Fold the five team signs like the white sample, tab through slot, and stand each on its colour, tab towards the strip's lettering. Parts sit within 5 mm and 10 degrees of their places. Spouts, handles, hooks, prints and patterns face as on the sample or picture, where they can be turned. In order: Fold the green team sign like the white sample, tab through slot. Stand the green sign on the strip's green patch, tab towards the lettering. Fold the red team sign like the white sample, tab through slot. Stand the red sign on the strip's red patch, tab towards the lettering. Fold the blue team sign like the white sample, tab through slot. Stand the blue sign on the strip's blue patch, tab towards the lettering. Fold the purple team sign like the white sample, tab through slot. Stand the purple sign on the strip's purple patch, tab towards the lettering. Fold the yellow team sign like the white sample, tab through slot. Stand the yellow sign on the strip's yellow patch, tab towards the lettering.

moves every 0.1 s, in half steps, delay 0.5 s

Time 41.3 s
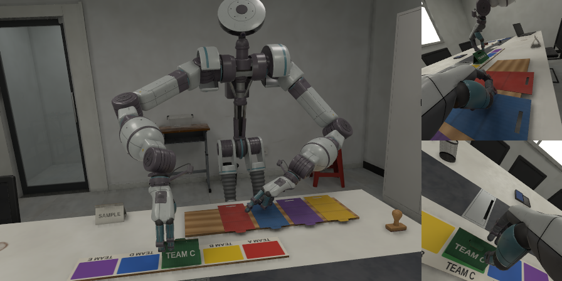C512 R462621445499599510503510401029t521533653i530583655m506583654e408528561 L550640522459591508567524571000t544404617i540364650m507450581e667579616

R501492599508486503500
R522504598509484505500
R548510590509484505500e484488518
R573512571509484505500
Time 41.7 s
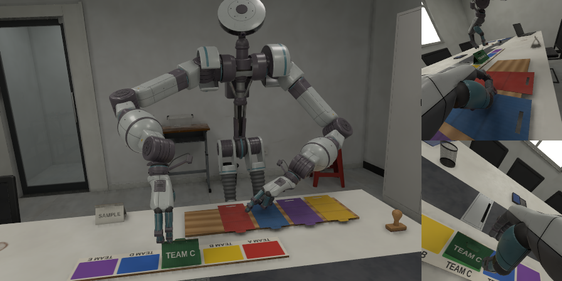C512 R462612448499599511503511401055t521521653i530596655m506596654e404523563 L550640522459591508567524571000t544404617i540364650m507450581e667579616

R590514553509484505500
R600516542509484505500
R602518536509484505500
R602516534507484504500e544526456
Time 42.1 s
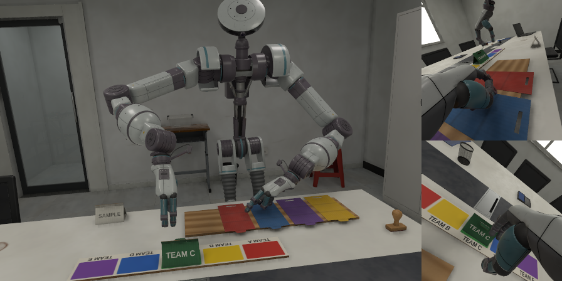C512 R462610468495599514512515402058t521519653i530597655m506598654e395519573 L549640523459591508567524571000t544404617i540364650m507450581e667579616

R601514534507484504500e549526453
R601514532507486504500e554528453
R601516534507486504500e558532454
R592512529506484506500e556528458
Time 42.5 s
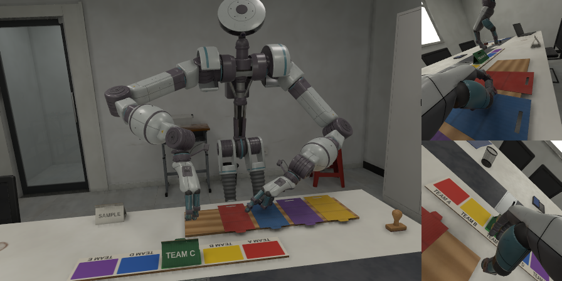C512 R480613480489598518523520405058t521519653i530597655m506598654e398522570 L550640522459591508567524571000t544404617i540364650m507450581e667579616

R578512526506484506500e553522463
R557510519507484504500
R540506513507486504500
R519502506
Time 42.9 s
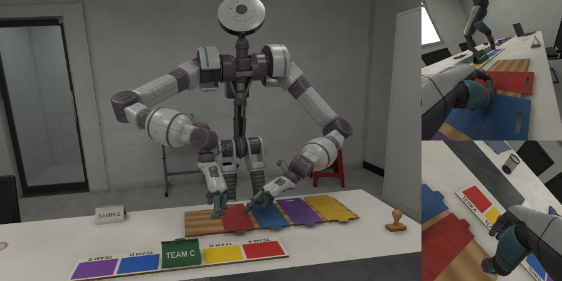C512 R500617488483596522532526409058t521519653i530597655m506598654e408528561 L549640522459591508567524571000t544404617i540364650m507450581e667579616

R508502503502496501500
hold
hold
hold
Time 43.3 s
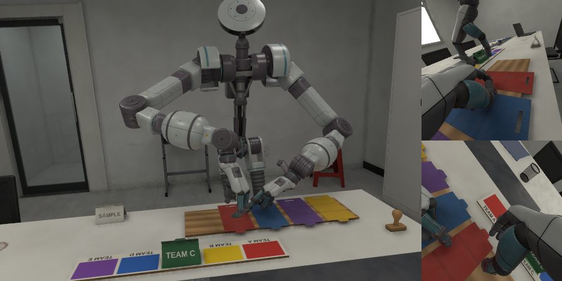C512 R517619493477594524541532415058t521519653i530597655m506598654e419532553 L550640522459591508567524571000t544404617i540364650m507450581e667579616

hold
R499500497
hold
hold
